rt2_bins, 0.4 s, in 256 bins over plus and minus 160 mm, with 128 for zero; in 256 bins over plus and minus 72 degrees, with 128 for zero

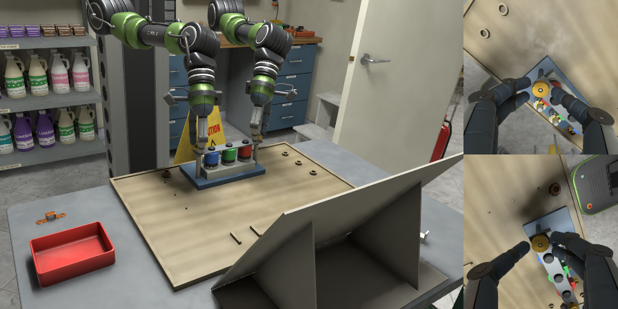R 612 -88 121, -6 2 -100, -94 33 6, 29, tips 0 -24 145, 12 22 146, -12 22 146. L 613 83 121, -1 0 -100, 67 -74 -1, 28, tips 0 23 145, 12 -22 146, -12 -22 146. Base. Camera 1354 -480 523, -74 49 -45, 52 85 7

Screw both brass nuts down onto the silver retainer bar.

0 128 128 127 128 128 150 196 128 128 128 128 128 128 128 128 128 128 128 126 128 128 152 198 128 128 128 128 128 128 128 128 128 128 128 128
